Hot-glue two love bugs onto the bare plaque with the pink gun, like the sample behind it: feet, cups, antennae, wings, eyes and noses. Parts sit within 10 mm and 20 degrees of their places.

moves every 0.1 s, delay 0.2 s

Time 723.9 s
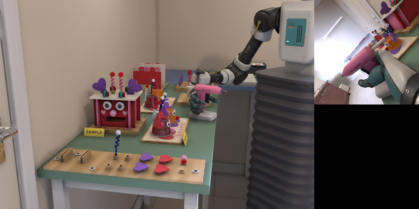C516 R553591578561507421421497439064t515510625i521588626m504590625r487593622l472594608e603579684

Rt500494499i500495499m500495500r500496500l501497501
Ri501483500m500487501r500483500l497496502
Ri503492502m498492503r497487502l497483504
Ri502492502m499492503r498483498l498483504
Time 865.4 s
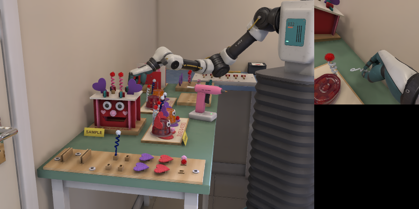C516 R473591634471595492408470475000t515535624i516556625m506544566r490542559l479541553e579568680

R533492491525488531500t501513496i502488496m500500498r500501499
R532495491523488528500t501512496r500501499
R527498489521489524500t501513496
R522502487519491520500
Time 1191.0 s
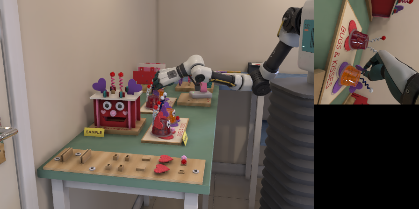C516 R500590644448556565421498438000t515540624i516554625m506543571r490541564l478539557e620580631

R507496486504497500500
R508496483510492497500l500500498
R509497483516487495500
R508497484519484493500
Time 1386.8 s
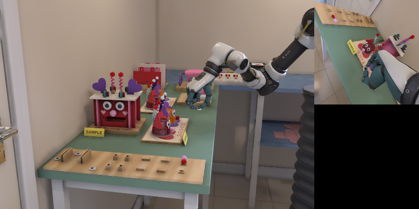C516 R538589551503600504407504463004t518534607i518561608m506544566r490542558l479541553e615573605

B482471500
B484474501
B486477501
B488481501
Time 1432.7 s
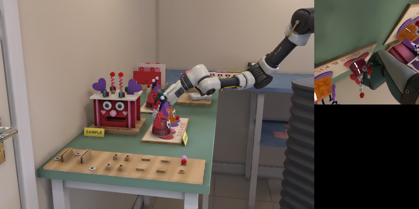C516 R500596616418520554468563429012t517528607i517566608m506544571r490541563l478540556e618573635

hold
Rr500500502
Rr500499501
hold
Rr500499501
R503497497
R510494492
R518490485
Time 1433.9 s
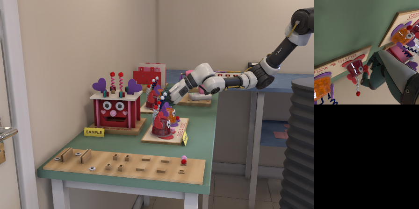C516 R505593612418520554468563429013t518527607i517567608m506544574r490540566l479539559e621574636

R511492492
hold
hold
hold
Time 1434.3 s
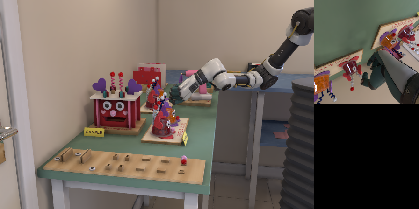C516 R514588607418520554468563429013t518527607i517567608m506544574r490540566l479539559e625574637

R501485491492499498500t500498500i500502500
R504471480483498495500
R511460467475498489500
R518461460471500482500
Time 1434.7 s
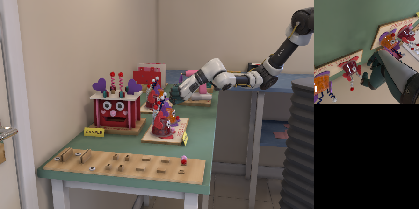C516 R514587606418522553469561427014t518527607i517567608m506544574r490540566l479539559e625573637

R521467461471504475500
R520474469473509471500
R513479478476512469500
R508481485478514471500
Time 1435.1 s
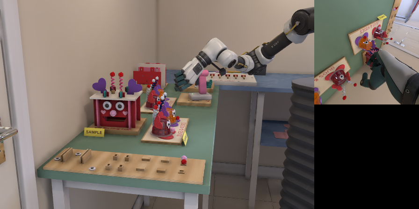C516 R520575593426555540479538410016t518525607i517569608m506544574r490540566l479539559e613557648

R502484490483511477500
R501487494488508483500
R500492496493503491500
hold
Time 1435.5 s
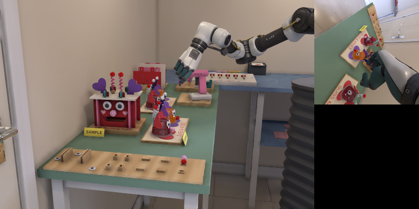C516 R525569586458586529474520405016t518525607i517569608m506544574r490540566l479539559e602547648

hold
hold
B501500500
B504503500
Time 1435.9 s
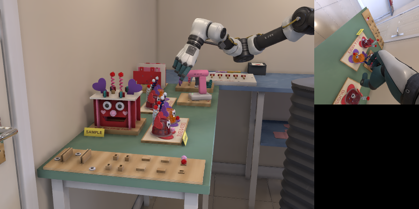C516 R525568585466591525473516405016t518525607i517569608m506544574r490540566l479539559e601545647

B509506500
B515510500
B521513500
B526517500
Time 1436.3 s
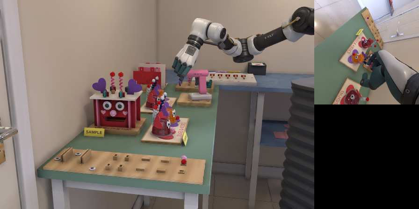C516 R524568584466591525473516405016t518525607i517569608m506544574r490540566l479539559e600545646

B531520500
B535523499
R500499498 B539525499
B543528499
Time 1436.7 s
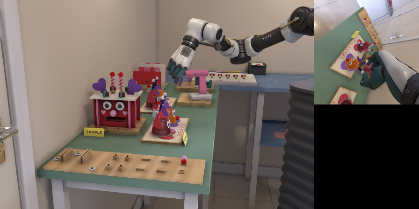C516 R518568571466591525473516405016t518525607i517569608m506544574r490540566l479539559e594546635

B546530500
B549532500
B551534500
B554535499
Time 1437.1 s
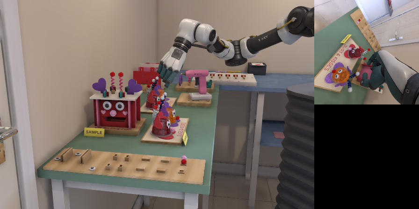C516 R507568550466591525473516405016t518525607i517569608m506544574r490540566l479539559e582545612

B555536499
B556536500
B556537500
B556536499
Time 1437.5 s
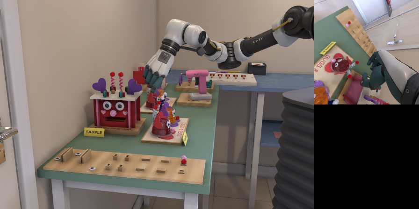C516 R495568527466591525473516405016t518525607i517569608m506544574r490540566l479539559e570545589

B555536499
B554535500
B551534500
B549532499
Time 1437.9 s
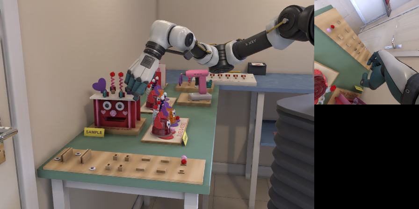C516 R483568505466591525473516405016t518525607i517569608m506544574r490540566l479539559e561545571

B547530499
B544528500
B540526500
B536524500
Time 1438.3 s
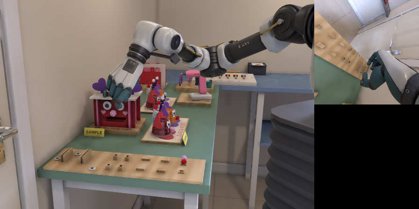C516 R472568485466591525472516405016t518525607i517569608m506544574r490540566l479539559e550545549

B532520499
B527517500
B522514500
B516511500
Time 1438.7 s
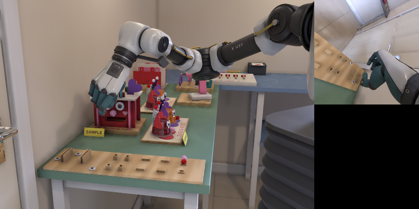C516 R464568469466591525472516405016t518525607i517569608m506544574r490540566l479539559e541544533

B511508500
hold
hold
hold
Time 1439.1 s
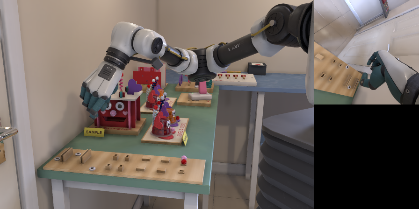C516 R461568462466591525472516405016t518525607i517569608m506544574r490540566l479539559e537544525

hold
hold
hold
hold
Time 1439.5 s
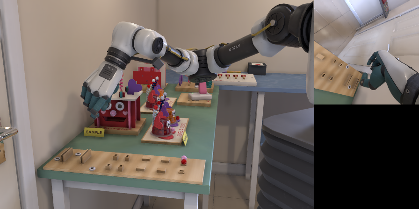C516 R461568463466591525472516405016t518525607i517569608m506544574r490540566l479539559e537545525

hold
hold
R500500499
R498510499497502496500
R495520500493505493500
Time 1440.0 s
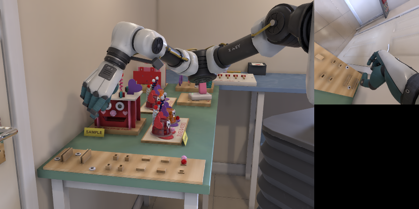C516 R461568463466591525472516405016t518525607i517569608m506544574r490540566l479539559e537545525

R493524501492506491500
R494522501493505493500
R495520500493504493500
R495521500493505493500
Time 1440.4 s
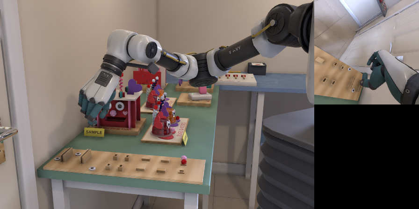C516 R459575463476595520468511406016t518525607i517569608m506544574r490540566l479539559e537550522

R492530502490507490500
R490538502488508487500
R490538503489508487500
R492529501491506491500
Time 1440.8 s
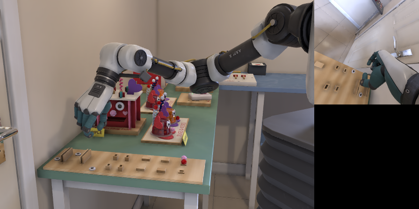C516 R458583463485598512464506407016t518525607i517569608m506544574r490540566l479539559e538553520

R497515500495504495500
hold
hold
R501498500
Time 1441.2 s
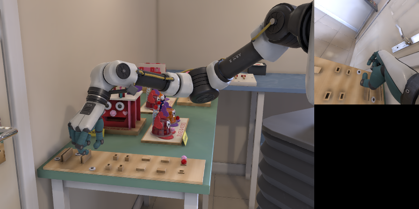C516 R455596464500600500456500410016t518525607i517569608m506544574r490540566l479539559e537559514

hold
hold
R501503500500507500500t499502499i500497499
R501509500500514500500t500506498i501494497m500500498r500501498l500500499
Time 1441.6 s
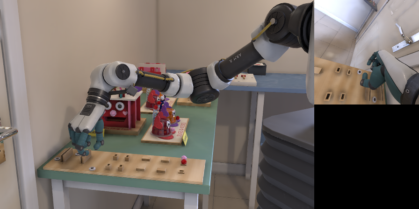C516 R455596464500600500456500410016t518525607i517569608m506544574r490540566l479539559e537559514

R501515500500521500500t500503499i500497499m499500500r500500499l500500501
R501516500500523501500t501505498i501495498m500500498r500500498l500500498
R501519499500519501500t500499501i500500501m500500501r500500501l500500501
R501520499500513500500t500498501i500502501
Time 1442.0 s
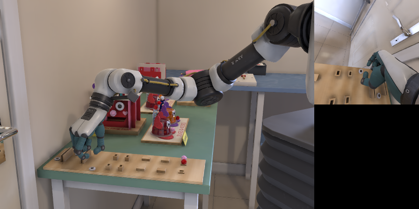C516 R455600464500600500440500420010t517529605i518565607m506544573r490540565l479539559e540561515

R501518499m500500502l500500501
R501512500501502500500
R501506500
hold
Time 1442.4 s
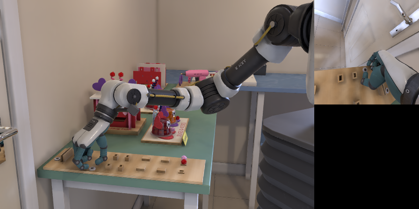C516 R455608464501600500428500431011t517528606i518566607m506543574r490540566l479539560e545567512

hold
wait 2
R500499499
R500500500
hold
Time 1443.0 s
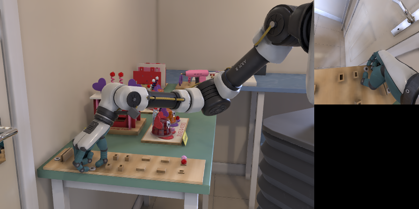C516 R455609464500600500428500431012t517528606i518566607m506543574r490540566l479539560e545568511

hold
hold
Rt500505500i500496500
R501500500
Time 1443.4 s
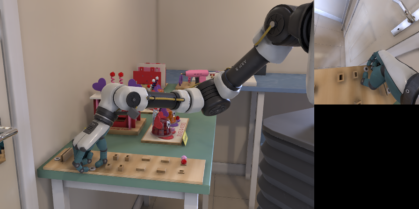C516 R455609464500600500428500431012t517528606i518566607m506543574r490540566l479539560e545568511

Ri500496500
R501500499i500496501
Ri500496501
Rt500498500i500499500
Rt500501498i500498498m500500498r500500498l500500498
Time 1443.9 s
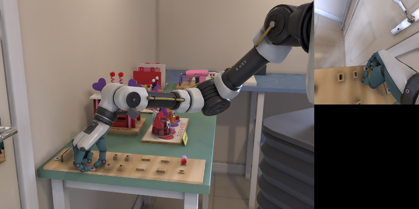C516 R454609465500600500428500431005t517533606i518562607m506543574r490540566l479539560e545568511

Rm500500497r500500497l501500497
R501496499t501504499i501497500m500500497
R501490500m500500497r500500497l501500497
R502484502i500497500m500500497
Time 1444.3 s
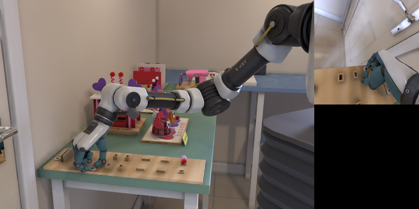C516 R454610464500600500428500431005t517532605i518561606m506544572r491540564l479539557e545568511

R502481504t500504499i500496498m500500497r500500497
R502485503t500502499i500497498m500500497r499501498l500501499
Rl500501499
hold
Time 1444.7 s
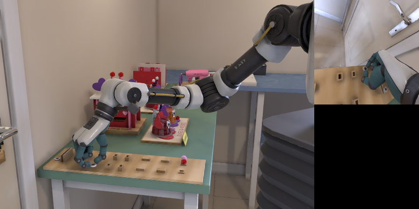C516 R455605465500600501428500431004t518533606i518560608m506544569r491540561l479539555e544565514

R501498499t500503499
hold
R501492502499501499500
R502481507499502497500
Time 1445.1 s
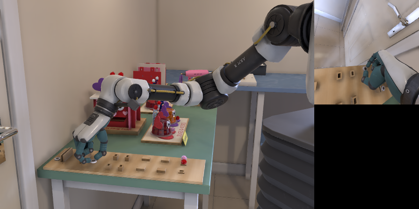C516 R455604466500600500428500431004t518533606i518560607m506544567r490541560l479540554e544564515

R503466511499503494500
R504453512498503491500
R506444509497503490500
R507439504496503490500
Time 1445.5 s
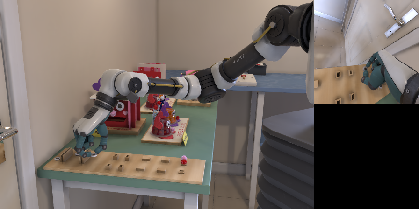C516 R456596469505600499426503433004t518533606i518560607m506544567r490541560l479540554e541554522

R508438495495501492500r500501499
R507439487493498494500
R505443481491494497500
R503449477490491500500
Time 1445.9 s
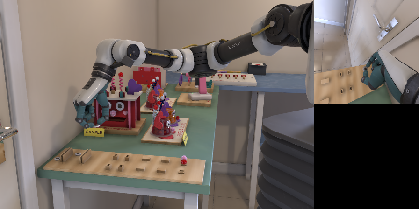C516 R458574469517598493425508434004t518533606i518560607m506544567r490541559l479540554e536537528

R501460477491490503500
R499473481493490505500
R499484488496493505500
R499493494498496503500
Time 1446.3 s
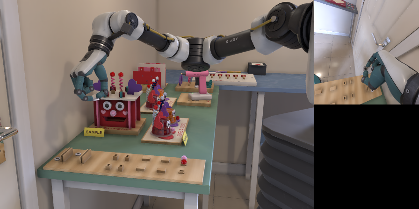C516 R459556461517597484433500426004t518533606i518560607m506544567r490542559l479540554e531537525

hold
hold
hold
hold
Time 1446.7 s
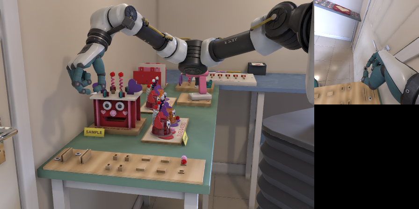C516 R459554459515597482437495422004t518533606i518560607m506544567r490542559l479540554e531537523

B498497495
B495493487
B491488477
R502498503 B488483467
B484479458
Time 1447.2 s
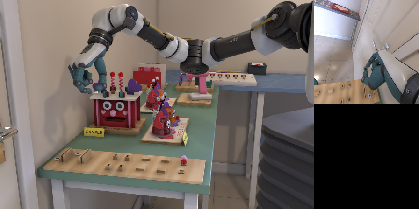C516 R459554464514597482435495424004t518533606i518560607m506544567r490542559l479540554e532537526

B481475450
B478472444
B476469439
B474467434
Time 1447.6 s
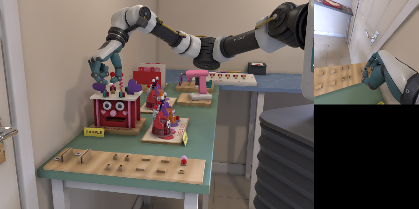C516 R468554499512597480425495434004t518533606i518560607m506544567r490542559l479540554e551537551

B472466431
B471465429
B472465430
B473465431
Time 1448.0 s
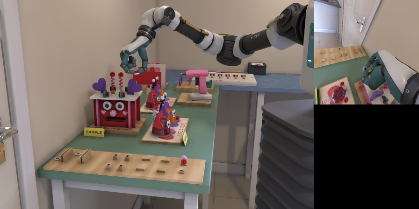C516 R488554542507597478414495450004t518533606i518560607m506544567r490542559l479540554e579537577

B474467433
B476470439
B478472444
B481475451
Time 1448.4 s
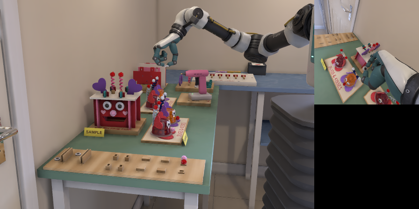C516 R512554577503597477406495465004t518533606i518560607m506544567r490542559l479540554e603537593

B484479459
B488484468
B491489477
B495494487
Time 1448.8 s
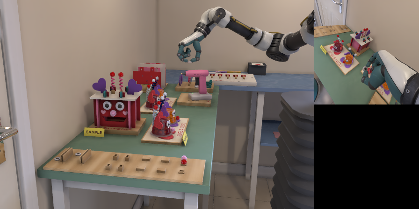C516 R537554602500597477402495479004t518533606i518560607m506544567r490542559l479540554e633537607

hold
hold
hold
hold
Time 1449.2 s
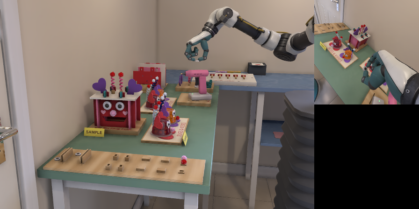C516 R541554605500597477402495481004t518533606i518560607m506544567r490542559l479540554e637537609

hold
hold
hold
hold
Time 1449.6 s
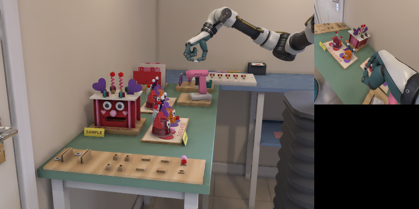C516 R540554606500597477402495481004t518533606i518560607m506544567r490542559l479540554e637537609

hold
R502510503502499500500
R504524507504498500500
R507540512506497500500
R508549515507496501500
